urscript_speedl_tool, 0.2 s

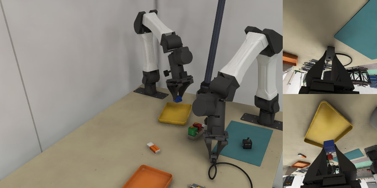R 128 561 1113, 15 93 -33, 88 3 47, 28. L 214 626 769, -10 89 -45, 98 2 -18, 20. Camera 648, -3 43 90, 100 6 0

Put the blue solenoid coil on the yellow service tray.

speedl(in_tool([0.013, 0.005, 0.004, 0.06, 0.01, 0.01]), a=5) # right
rq_move(193) # right
speedl(in_tool([-0.011, -0.009, 0.005, 0.03, -0.06, -0.02]), a=5) # left
rq_move(220) # left
